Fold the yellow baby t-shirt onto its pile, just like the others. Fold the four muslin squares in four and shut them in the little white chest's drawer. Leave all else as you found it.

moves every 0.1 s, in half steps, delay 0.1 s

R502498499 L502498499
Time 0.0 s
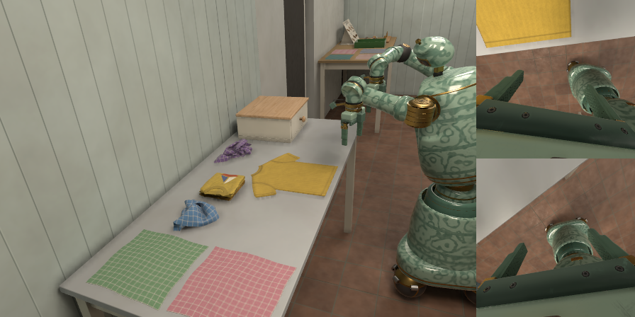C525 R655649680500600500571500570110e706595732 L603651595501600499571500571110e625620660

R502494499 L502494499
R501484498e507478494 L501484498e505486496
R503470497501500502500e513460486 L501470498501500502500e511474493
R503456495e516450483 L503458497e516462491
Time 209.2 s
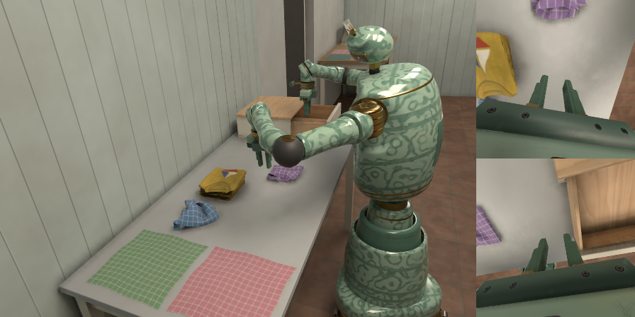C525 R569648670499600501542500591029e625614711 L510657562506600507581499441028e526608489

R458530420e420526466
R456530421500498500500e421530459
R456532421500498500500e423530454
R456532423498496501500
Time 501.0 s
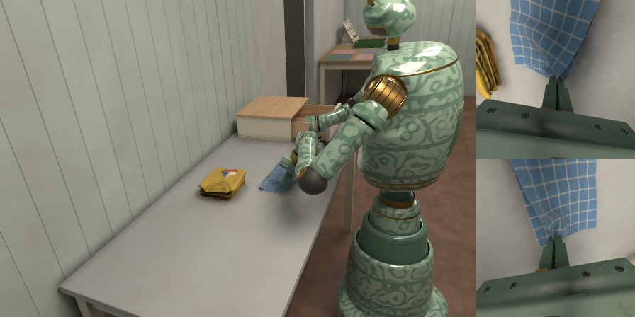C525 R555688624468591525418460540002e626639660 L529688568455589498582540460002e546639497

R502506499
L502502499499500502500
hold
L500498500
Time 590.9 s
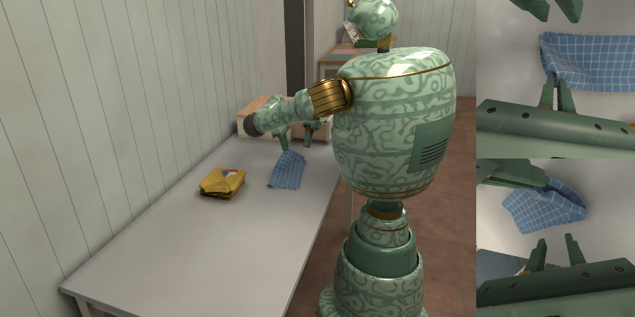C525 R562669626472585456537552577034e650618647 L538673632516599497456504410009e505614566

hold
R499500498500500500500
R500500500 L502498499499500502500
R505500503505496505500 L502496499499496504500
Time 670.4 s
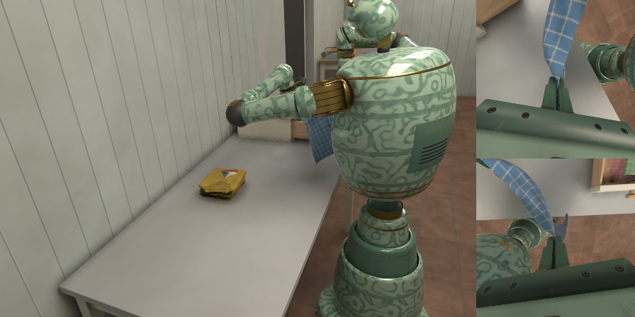C525 R602606631496600500521500598002e669570658 L553631614529595513540500408002e491596554

R508512500500472500500e501524502 L499482480493496512500
R508512500499474498500e499526502 L499482482493496512500
R506512500501474498500 L499484482493496512500
R506512498502476499500 L499482482495496512500
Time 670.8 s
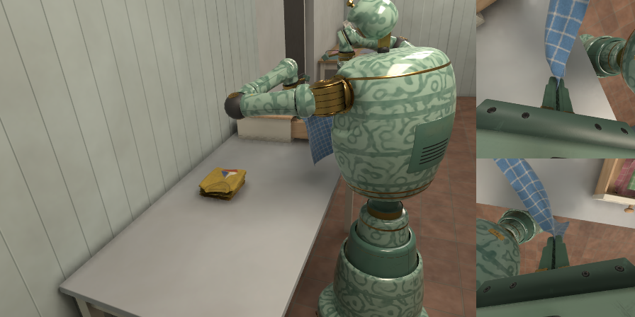C525 R604609631497600500501501600002e669575658 L552627610520598509542500409002e490589556

R506510498500476500500 L501482481495496512500
R508510498499476498500 L502484483493496512500
R506512498499476498500 L502484483493496512500
R503512497502478499500 L502484483494496510500
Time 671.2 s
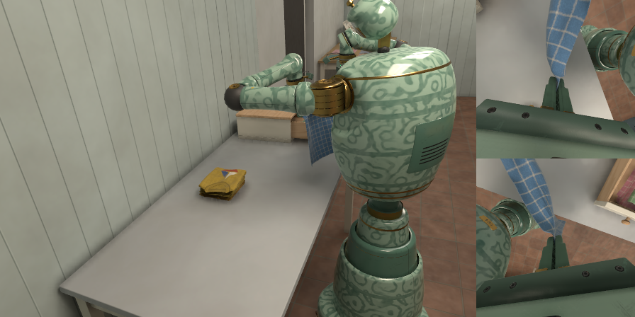C525 R605612631498600499483501599002e670578658 L552624606511599505545500411002e491582559

R503510497502478499500 L502484485494498510500
R505510496499478498500e502502499 L502484485494498510500
R505510496499480498500 L503484487494498510500
R505510496502482499500 L503486487494498510500
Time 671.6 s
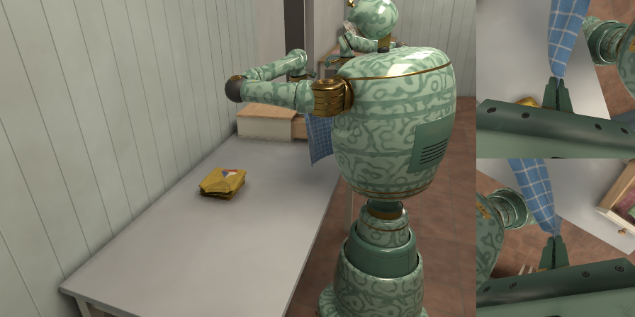C525 R606614630499600499468501595002e670579658 L553620603504600502547500412002e492576561

R505510495502482499500 L503486487494498510500
R503508497499482498500 L503486487494498510500
R503508497499482498500 L503486489496498509500
R503508495502484499500 L503488489496498507500
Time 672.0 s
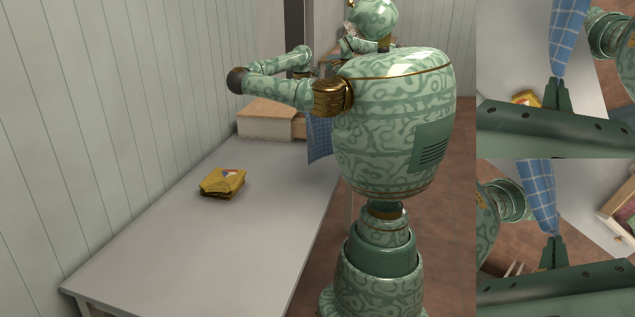C525 R607616629500600499454501589002e670582658 L553617601496600498548500412002e494569563

R501504496502490499500
R499500498500496500500
hold
hold
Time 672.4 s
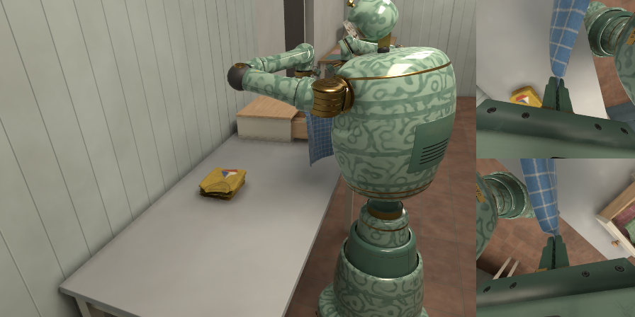C525 R606617629500600500451500587002e669583658 L553617600495600497548500412002e495568563

hold
hold
hold
hold
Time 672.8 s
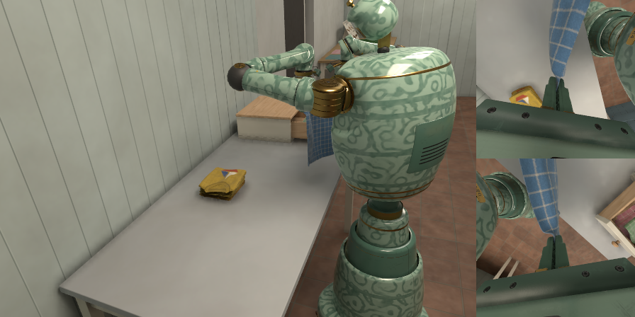C525 R606617629500600500452500587002e669583658 L553617600496600497548500412002e495568563

hold
hold
hold
hold
hold
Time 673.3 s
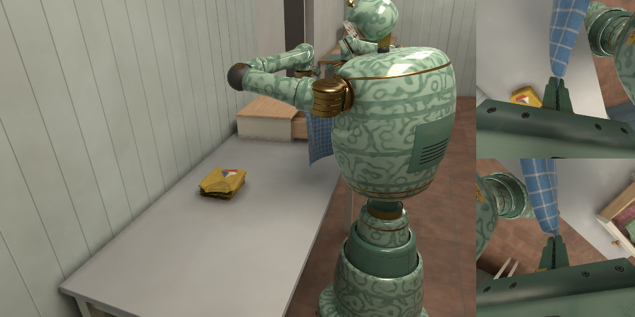C525 R606617629500600500452500587002e669583658 L553617600496600497548500412002e495568563

hold
hold
hold
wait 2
B495501500
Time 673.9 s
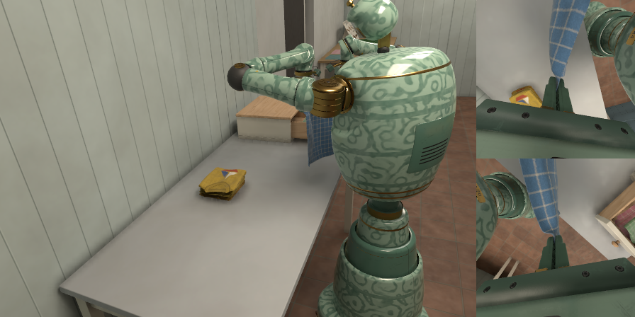C525 R606617629500600500452500587002e669583658 L553617600496600497548500412002e495568563

B483505500
B468509501
B456513501
B451514502
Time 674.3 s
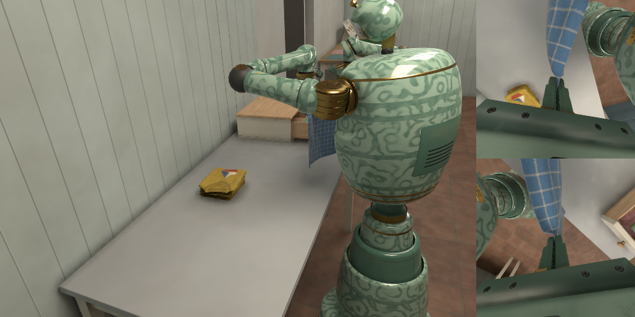C525 R609617618500600499451501587002e672583647 L556617588496600497549500413002e498568551

B454514501
B464510501
L499500504 B479506500
hold
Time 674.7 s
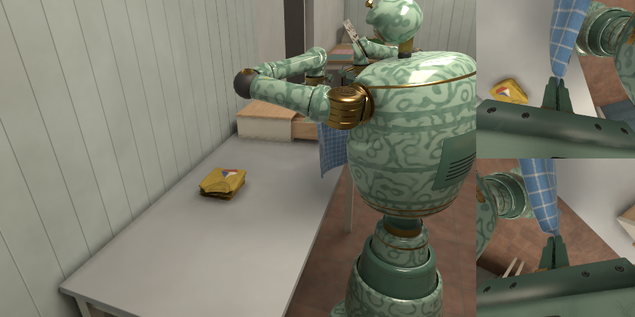C525 R613616601500600500451500587002e675583631 L560616571495600498549500413002e501568535

hold
hold
hold
hold
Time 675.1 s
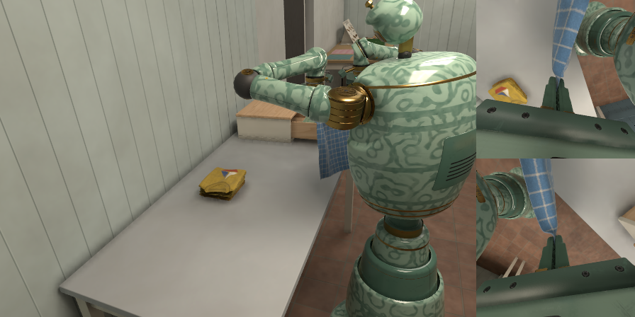C525 R612617602500600499451500587002e675583631 L559617573496600497549500413002e501568535

hold
hold
hold
hold
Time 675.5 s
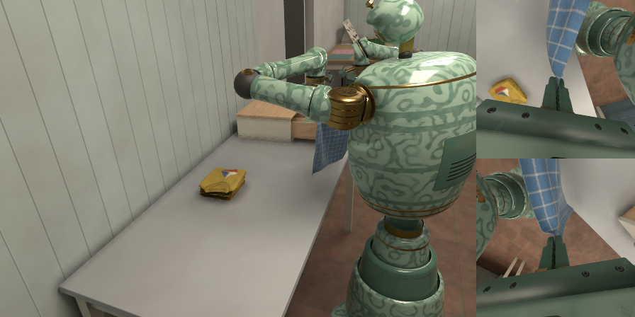C525 R612617602500600499451500587002e675583631 L559617573496600497549500413002e501568535

hold
hold
hold
hold
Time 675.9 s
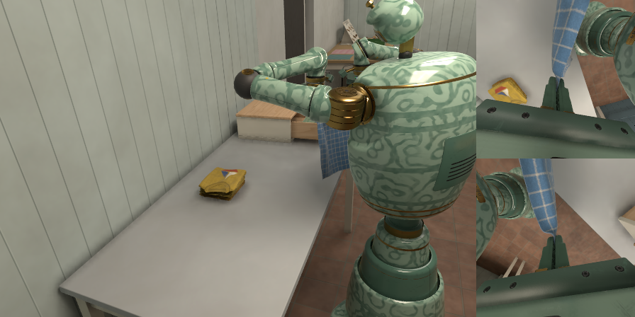C525 R612617602500600500451500587002e675583631 L559617572496600497549500413002e501568535

hold
hold
hold
hold
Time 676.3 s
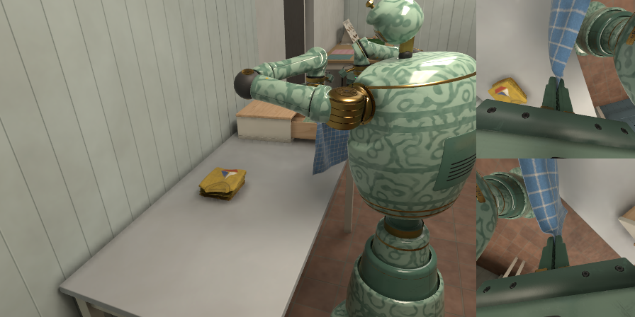C525 R612617602500600500451500587002e675583631 L559617572496600497549500413002e501568535

hold
hold
hold
hold
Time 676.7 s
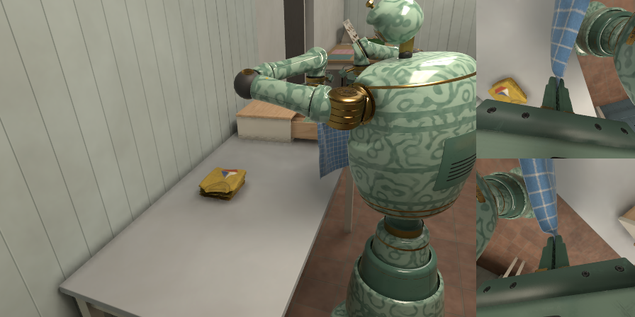C525 R612617602500600500451500587002e675583631 L559617572496600497549500413002e501568535

hold
hold
hold
hold
